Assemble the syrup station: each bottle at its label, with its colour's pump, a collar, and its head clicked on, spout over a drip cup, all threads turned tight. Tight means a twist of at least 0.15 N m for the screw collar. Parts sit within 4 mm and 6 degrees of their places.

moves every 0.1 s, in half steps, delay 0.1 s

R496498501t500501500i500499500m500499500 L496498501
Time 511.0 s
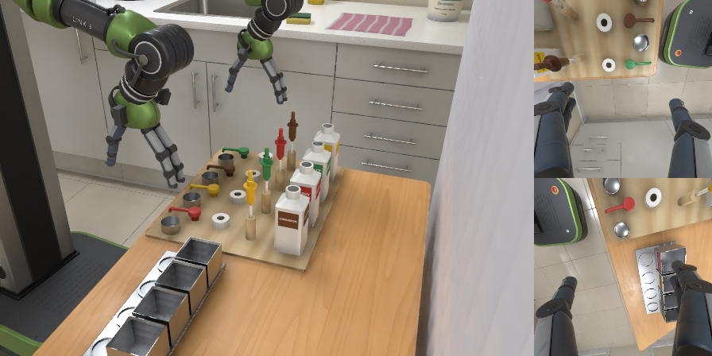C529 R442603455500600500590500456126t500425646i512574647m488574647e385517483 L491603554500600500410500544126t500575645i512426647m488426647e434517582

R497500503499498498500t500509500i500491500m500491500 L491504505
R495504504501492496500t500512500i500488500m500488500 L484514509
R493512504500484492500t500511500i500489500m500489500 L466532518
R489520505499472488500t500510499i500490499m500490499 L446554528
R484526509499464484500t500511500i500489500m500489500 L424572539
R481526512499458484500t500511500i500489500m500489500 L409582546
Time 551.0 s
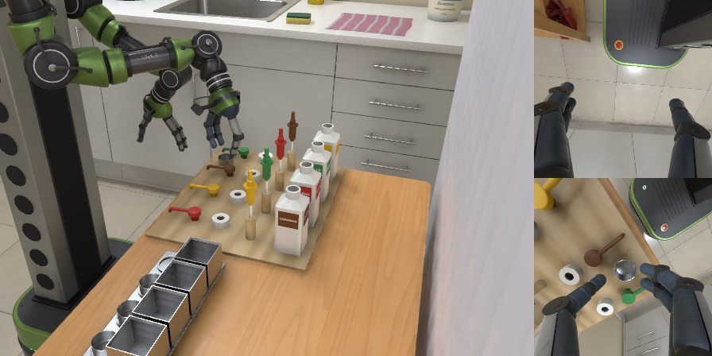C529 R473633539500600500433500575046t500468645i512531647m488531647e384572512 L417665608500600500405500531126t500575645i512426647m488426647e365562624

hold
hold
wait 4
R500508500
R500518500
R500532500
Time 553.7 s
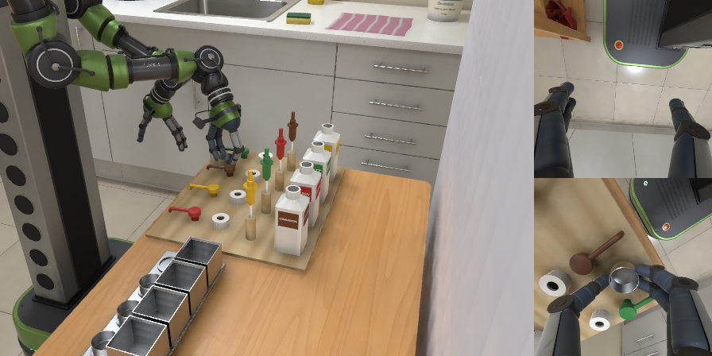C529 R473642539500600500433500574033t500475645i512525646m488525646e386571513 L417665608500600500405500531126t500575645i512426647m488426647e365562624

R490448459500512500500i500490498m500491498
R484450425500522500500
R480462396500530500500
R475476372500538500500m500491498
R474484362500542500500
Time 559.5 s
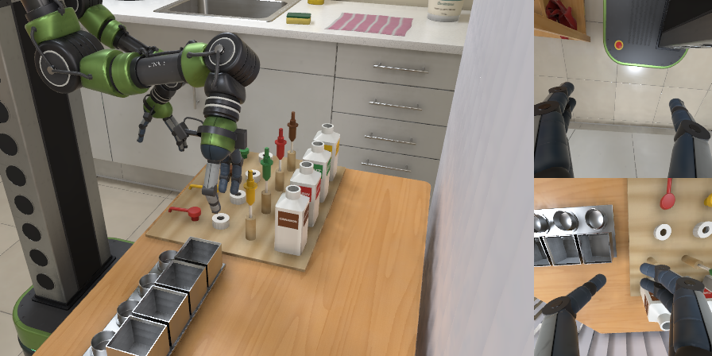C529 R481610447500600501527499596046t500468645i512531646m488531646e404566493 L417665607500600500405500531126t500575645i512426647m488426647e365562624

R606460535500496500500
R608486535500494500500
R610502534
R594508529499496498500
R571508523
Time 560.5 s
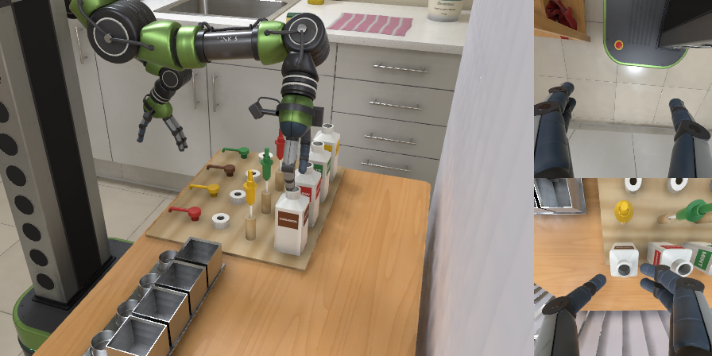C529 R511605455500600500523500597046t500468645i512531646m488531646e431551492 L417665608500600500405500531126t500575645i512426647m488426647e365562624

hold
hold
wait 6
R498506501t500501500i500499500
R498516501t500505499i500496499m500496499
R498530501t500501500i500499500m500499500
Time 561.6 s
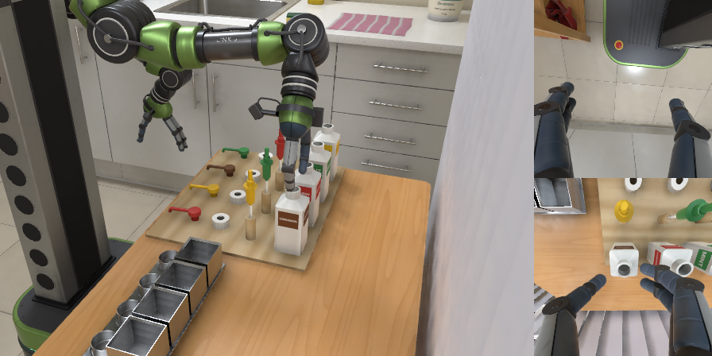C529 R511606455500600500523500597046t500468645i512531646m488531646e431551492 L417665608500600500405500531126t500575645i512426647m488426647e365562624

R498540501t500506499i500496500m500496500
R498540501t500500501i500499501m500499501
R498534501t500503500i500497500m500498500
R498520501t500499501i500500501
hold
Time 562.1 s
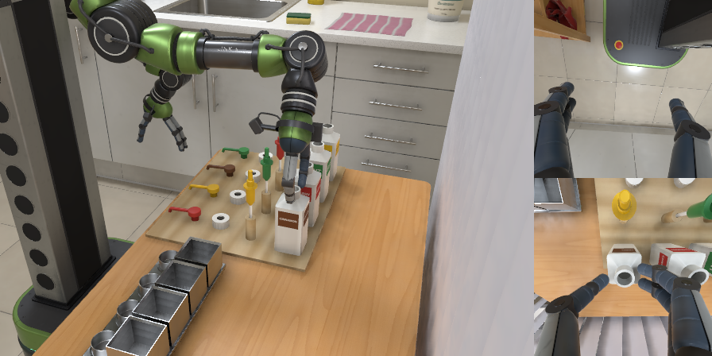C529 R511613455500600500523500597038t500472645i512528646m488528646e431551492 L417665608500600500405500531126t500575645i512426647m488426647e365562624

Ri500501500
Rt500499500m500500501
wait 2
R498500501t500509500i500491500m500492500
R498502501t500512500i500488500m500488500
Rt500503500i500498500m500498500
Rt500504499i500496499m500495499
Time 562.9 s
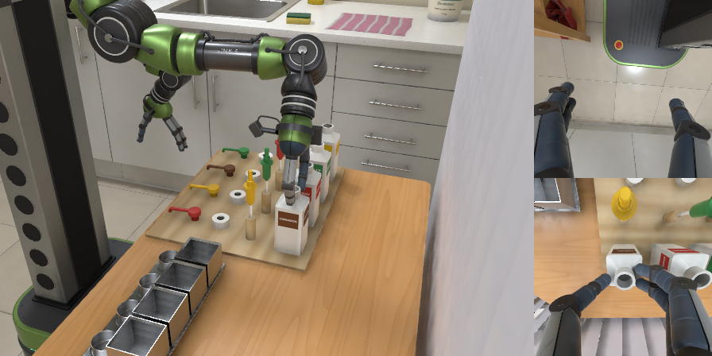C529 R511614455500600500523500597028t500477646i512522647m488522647e431550492 L417665608500600500405500531126t500575645i512426647m488426647e365562624

Rt500506498i500496499m500494498
Rt500508498i500493499m500492498
Rt500507498i500494499
R498496501t500508497i500493498m500493498
R496486499i500492497
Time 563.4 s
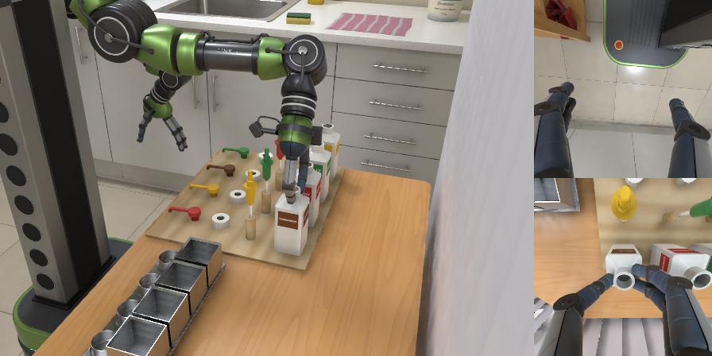C529 R511614455500600500523500597022t500480645i512520647m488519646e431550492 L417665608500600500405500531126t500575645i512426647m488426647e365562624

R492476494t500509497m500493498
R477468478t500509497i500492497m500492497
R458464458
R435460436
R417458418502498499500
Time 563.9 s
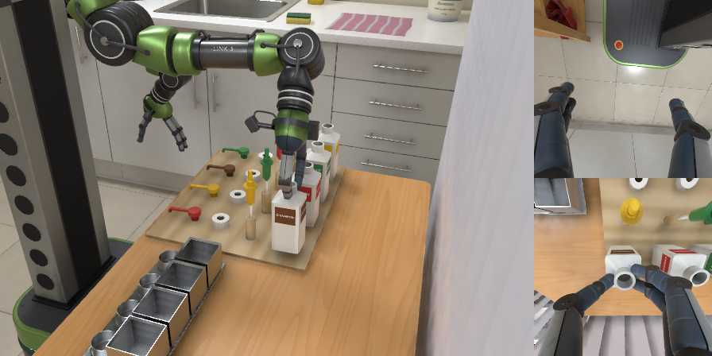C529 R508610453500600500523500597020t500481644i512519646m488518646e429552491 L417665608500600500405500531126t500575645i512426647m488426647e365562624

R408456408
R405456405
R405456403
R403458404502500499500
R402464402
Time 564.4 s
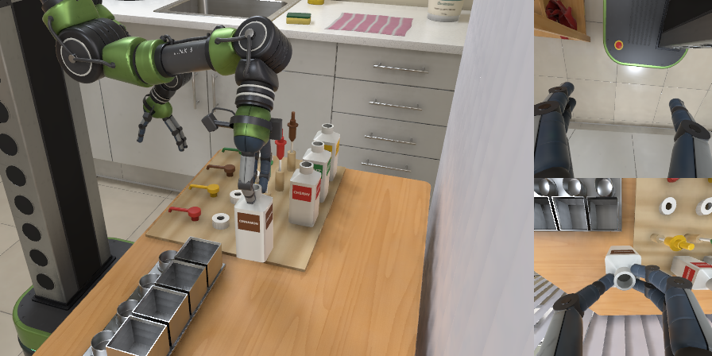C529 R491602435500600502522498598020t500481644i512519646m488518646e417559486 L417665607500600500405500531126t500575645i512426647m488426647e365562624

R400474402
R399484398
R400490400502500499500
R405492403
R411494411
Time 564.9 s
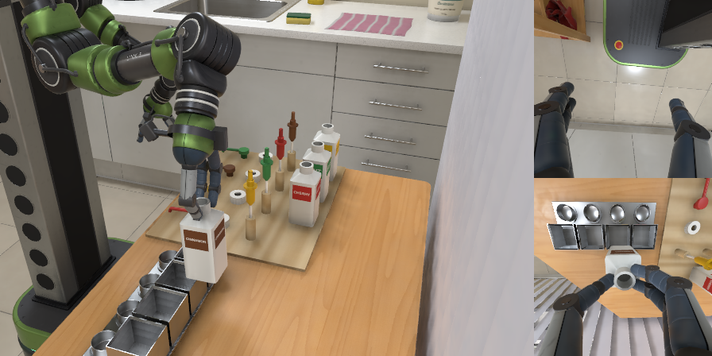C529 R472597415501600503522497598020t500481644i512519646m488518646e407562480 L417665607500600500405500531126t500575645i512426647m488426647e365562624

R429496429
R447496449500500500500
R469496472
hold
hold
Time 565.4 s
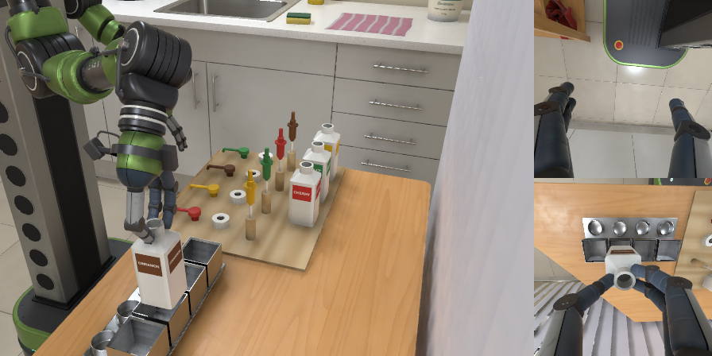C529 R458597401501600504522496598020t500481644i512519646m488518646e403562475 L417665607500600500405500531126t500575645i512426647m488426647e365562624

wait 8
R499498502
hold
hold
R499504502501500502500
R499510502503500503500
R501516502504500505500
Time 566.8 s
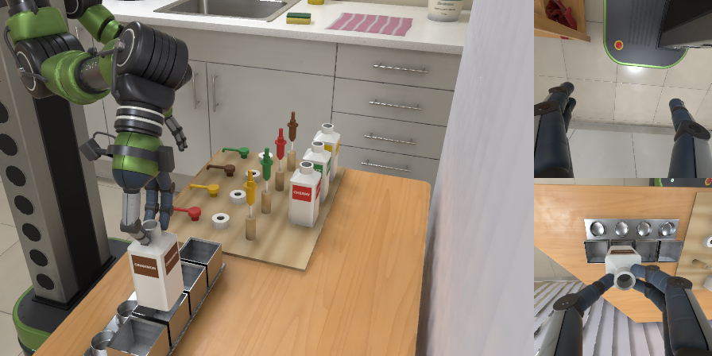C529 R458597400501600504522496598020t500481644i512519646m488518646e402562475 L417665607500600500405500531126t500575645i512426647m488426647e365562624

R501522502506500505500
R499526502
R499528502
R499534502
R499542502
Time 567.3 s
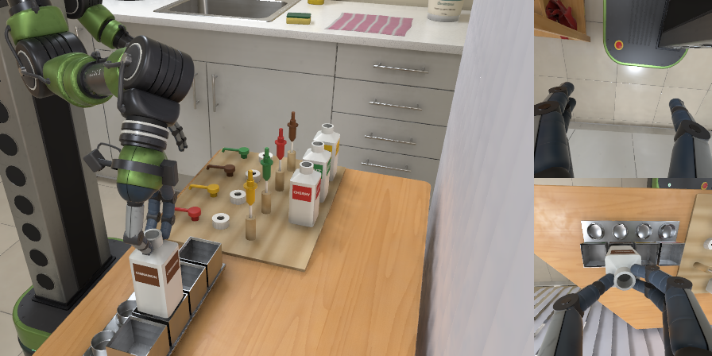C529 R458601400498600507522494597020t500481644i512519646m488518646e403562474 L417665607500600500405500531126t500575645i512426647m488426647e365562624

R499550502
R499554502
R499548502
R497536503
R499522502
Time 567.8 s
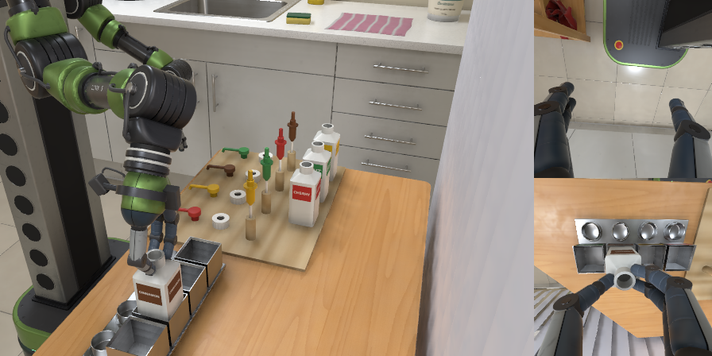C529 R458611401498600507522493597020t500481644i512519646m488518646e402562475 L417665607500600500405500531126t500575645i512426647m488426647e365562624

hold
hold
hold
R498500501
hold
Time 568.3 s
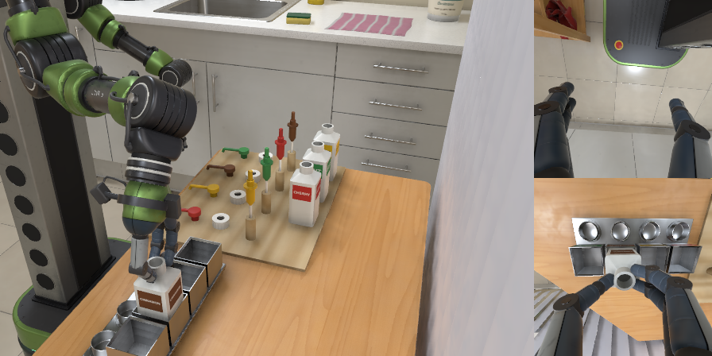C529 R458614401498600507522494597020t500481644i512519646m488518646e402562475 L417665608500600500405500531126t500575645i512426647m488426647e365562624

Rt500504499i500496499m500496499
Rt500499500i500499500m500499500
R499498502t500498500i500501500m500501500
Rt500497500i500503500m500503500
R499490502t500497500i500504500m500504500
R498476501t500493500i500507500m500508500
R504462507
R512454519i500505500
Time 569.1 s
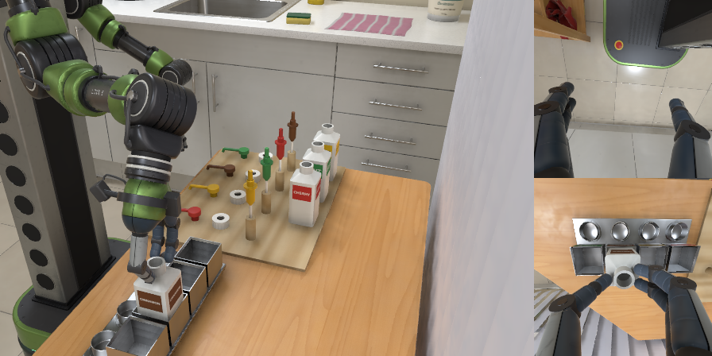C529 R458612401498600507522494597032t500475645i512524646m488524646e402562475 L417665607500600500405500531126t500575645i512426647m488426647e365562624

R531460543
R552470570498500501500t500499500
R569484594
R580490608498500501500
R584494615498500499500t500499500
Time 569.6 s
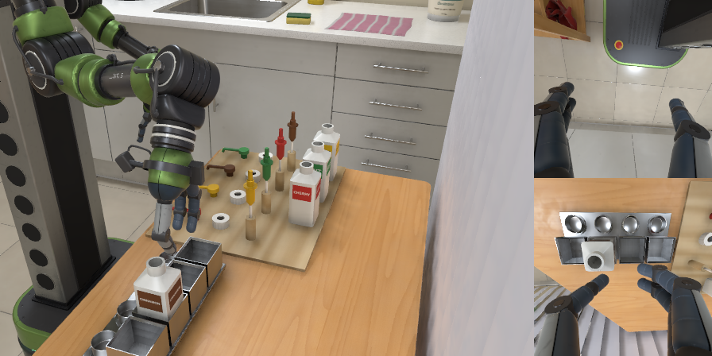C529 R467606412498600506522495597039t500472645i512528646m488528646e404563479 L417665607500600500405500531126t500575645i512426647m488426647e365562624

R586494616498500499500t500499500
R586496616498500499500t500499500
R586496616498500499500t500500501
R587496618
R587496618498500499500
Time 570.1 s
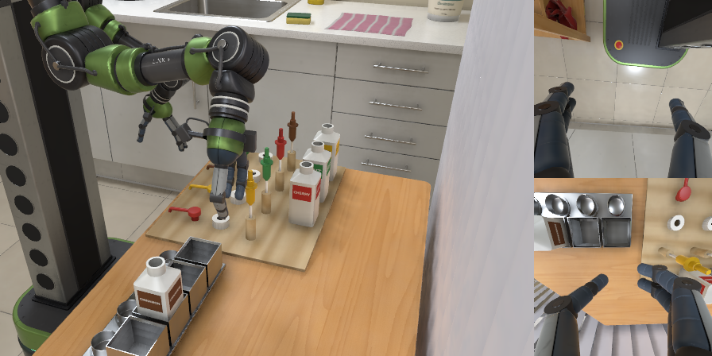C529 R484606435499600504522497598040t500471645i512528646m488528646e411562486 L417665607500600500405500531126t500575645i512426647m488426647e365562624

R589496618
R588496616498500499500
R586498616
R586498616498500499500
R584500615
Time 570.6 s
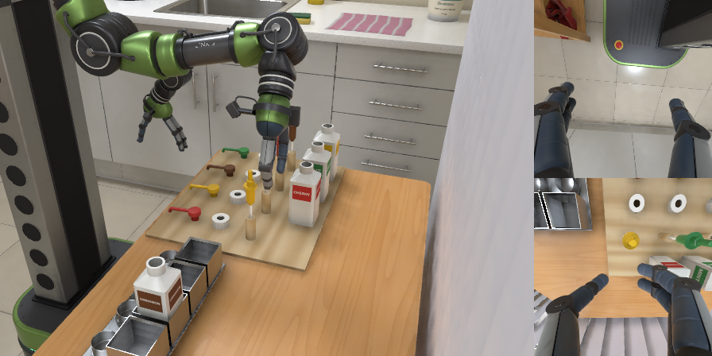C529 R503605458499600502522499598040t500471646i512528646m488528646e422557493 L417665608500600500405500531126t500575645i512426647m488426647e365562624

R582498609498500499500
R569498594
R553498572
R533498547
R516498525
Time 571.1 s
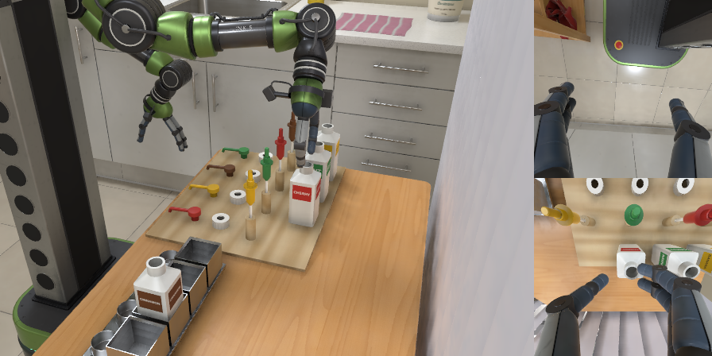C529 R517605477499600500522500598040t500471646i512528646m488528646e435549501 L417665608500600500405500531126t500575645i512426647m488426647e365562624

hold
hold
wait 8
R498500499
R497500497
hold
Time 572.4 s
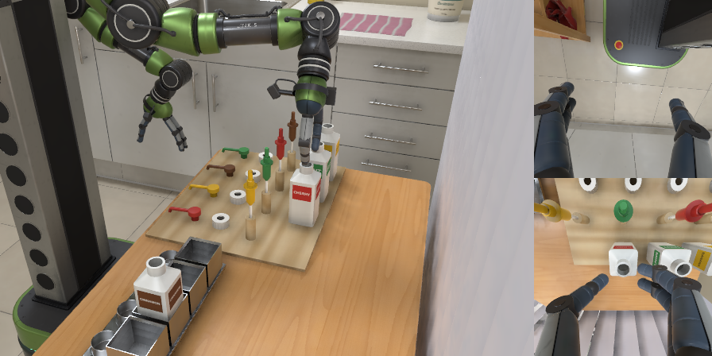C529 R519605479499600500522500598040t500471646i512528646m488528646e437547502 L417665608500600500405500531126t500575645i512426647m488426647e365562624

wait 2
R498498501
hold
R498502501
R498510501499502498500
R498522501
R498536501
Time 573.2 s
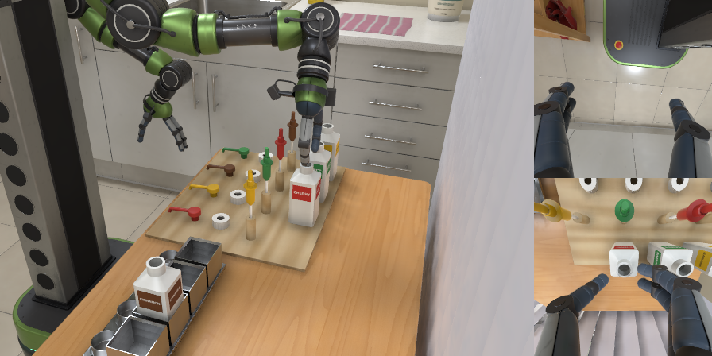C529 R519606479500600500522500598040t500471646i512528646m488528646e437547502 L417665608500600500405500531126t500575645i512426647m488426647e365562624

R498540501
R498536501
R498526501
hold
hold
